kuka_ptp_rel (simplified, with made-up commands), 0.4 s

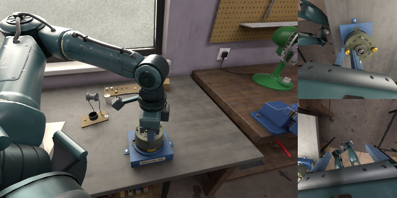R joints 110 65 -85 122 -71 104 -98, 351 -261 233, 1 0 -100, -37 -93 0, 110. L joints 118 53 -112 134 103 -80 14, 319 183 138, 0 0 -100, 89 45 0, 21. Torso joints 382. Base. Camera 101 48 473, 66 44 -61, 55 -83 0

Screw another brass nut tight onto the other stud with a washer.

R: PTP_REL {A1 0.01, A2 -0.06, A3 0.00, A4 -0.03, A5 0.01, A6 0.01, A7 0.03}
L: PTP_REL {A1 2.46, A2 -0.56, A3 -2.73, A4 -0.16, A5 0.96, A6 1.60, A7 48.67}
